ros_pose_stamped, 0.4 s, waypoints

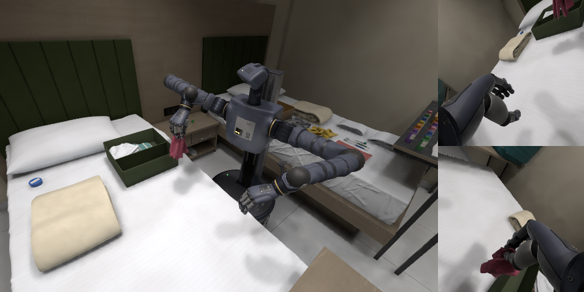R 445 -176 882, 6 1 -100, 98 21 7, 2, tips 13 30 123, 21 45 124, 4 48 125, -12 47 121, -28 49 109. L 530 290 801, 11 -13 -98, -62 76 -17, 40, tips 15 -19 124, 21 -75 125, 4 -74 125, -12 -75 121, -27 -77 109. Base. Camera 1055 478 1437, -68 -47 -56, -60 79 7
right_pose: {position: {x: 0.4449, y: -0.1762, z: 0.8817}, orientation: {x: 0.627, y: 0.778, z: 0.026, w: 0.021}}
right_gripper: {position: 0.0018}
right_thumb: {thumb_x: 0.0128, thumb_y: 0.0296, thumb_z: 0.1230}
right_index: {index_x: 0.0206, index_y: 0.0452, index_z: 0.1238}
right_middle: {middle_x: 0.0040, middle_y: 0.0475, middle_z: 0.1253}
right_ring: {ring_x: -0.0124, ring_y: 0.0470, ring_z: 0.1212}
right_little: {little_x: -0.0279, little_y: 0.0489, little_z: 0.1094}
left_pose: {position: {x: 0.5302, y: 0.2898, z: 0.8012}, orientation: {x: -0.335, y: 0.938, z: -0.082, w: 0.031}}
left_gripper: {position: 0.0403}
left_thumb: {thumb_x: 0.0150, thumb_y: -0.0193, thumb_z: 0.1243}
left_index: {index_x: 0.0209, index_y: -0.0747, index_z: 0.1254}
left_middle: {middle_x: 0.0038, middle_y: -0.0745, middle_z: 0.1251}
left_ring: {ring_x: -0.0122, ring_y: -0.0747, ring_z: 0.1214}
left_little: {little_x: -0.0271, little_y: -0.0767, little_z: 0.1094}
base: {forward: 0.0000, left: 0.0000, turn_left: 0.000}

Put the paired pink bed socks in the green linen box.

right_pose: {position: {x: 0.4405, y: -0.3375, z: 0.8884}, orientation: {x: 0.760, y: 0.649, z: 0.021, w: 0.026}}
right_gripper: {position: 0.0000}
right_thumb: {thumb_x: 0.0197, thumb_y: 0.0659, thumb_z: 0.1061}
right_index: {index_x: 0.0184, index_y: 0.0256, index_z: 0.1124}
right_middle: {middle_x: 0.0051, middle_y: 0.0361, middle_z: 0.1182}
right_ring: {ring_x: -0.0124, ring_y: 0.0479, ring_z: 0.1212}
right_little: {little_x: -0.0277, little_y: 0.0497, little_z: 0.1094}
left_pose: {position: {x: 0.5302, y: 0.2898, z: 0.8014}, orientation: {x: -0.335, y: 0.938, z: -0.082, w: 0.031}}
left_gripper: {position: 0.0400}
left_thumb: {thumb_x: 0.0150, thumb_y: -0.0194, thumb_z: 0.1244}
left_index: {index_x: 0.0205, index_y: -0.0754, index_z: 0.1255}
left_middle: {middle_x: 0.0038, middle_y: -0.0752, middle_z: 0.1252}
left_ring: {ring_x: -0.0121, ring_y: -0.0747, ring_z: 0.1214}
left_little: {little_x: -0.0271, little_y: -0.0769, little_z: 0.1094}
base: {forward: 0.0001, left: 0.0000, turn_left: 0.000}
